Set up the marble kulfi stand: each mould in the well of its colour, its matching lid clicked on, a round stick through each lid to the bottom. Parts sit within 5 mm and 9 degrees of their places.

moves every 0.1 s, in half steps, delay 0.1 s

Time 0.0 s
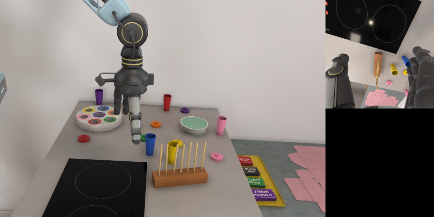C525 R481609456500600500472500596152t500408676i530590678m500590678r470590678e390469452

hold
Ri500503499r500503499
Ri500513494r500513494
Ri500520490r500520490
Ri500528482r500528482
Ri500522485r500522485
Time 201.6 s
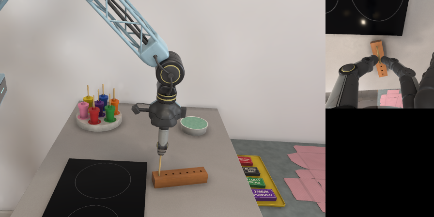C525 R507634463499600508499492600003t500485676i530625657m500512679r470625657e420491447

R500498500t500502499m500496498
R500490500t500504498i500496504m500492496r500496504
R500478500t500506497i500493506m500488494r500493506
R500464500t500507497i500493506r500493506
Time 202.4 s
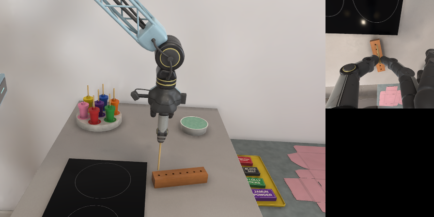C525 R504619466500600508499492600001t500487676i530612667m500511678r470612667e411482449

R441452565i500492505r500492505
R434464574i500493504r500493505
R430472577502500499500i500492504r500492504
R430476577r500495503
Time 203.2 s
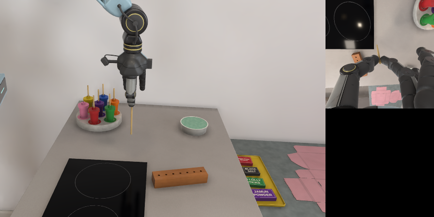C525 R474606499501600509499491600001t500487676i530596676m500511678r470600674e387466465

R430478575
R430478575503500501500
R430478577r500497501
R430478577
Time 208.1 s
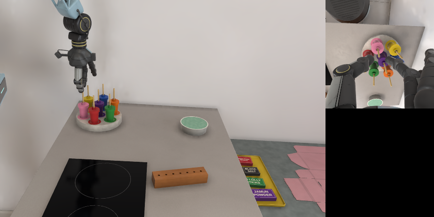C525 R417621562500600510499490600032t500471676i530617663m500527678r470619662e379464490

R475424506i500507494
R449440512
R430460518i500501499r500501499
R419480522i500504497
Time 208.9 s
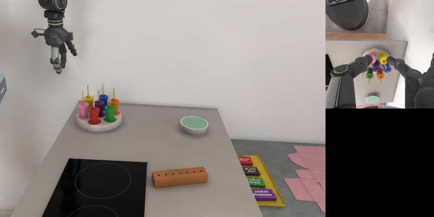C525 R388606570501600509499491600035t500470676i530625657m500528678r470625657e355458486

R434500517
R452500514
R469500508
R484500503
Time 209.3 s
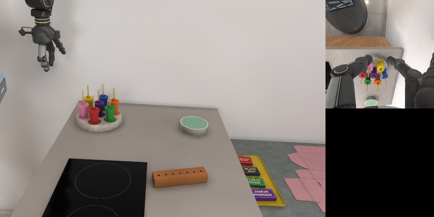C525 R376606573501600509499491600035t500470676i530625657m500528678r470625657e352457487

hold
hold
hold
hold
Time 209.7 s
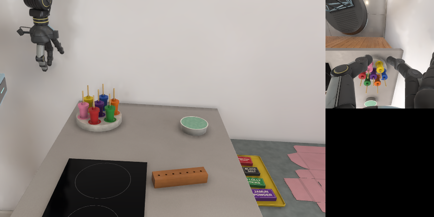C525 R376606573500600510499490600035t500470676i530625657m500528678r470625657e352457487

hold
hold
hold
hold
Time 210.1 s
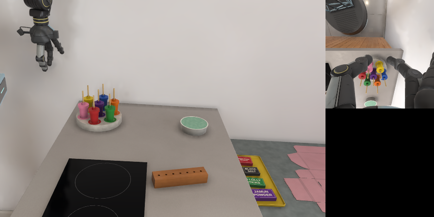C525 R376606573500600510499490600035t500470676i530625657m500528678r470625657e352457487

hold
hold
hold
hold
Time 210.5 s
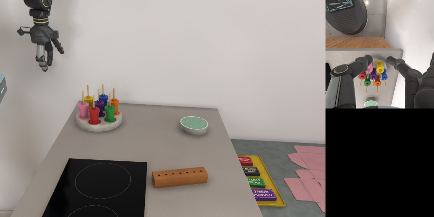C525 R376606573500600510499490600035t500470676i530625657m500528678r470625657e352457487

done
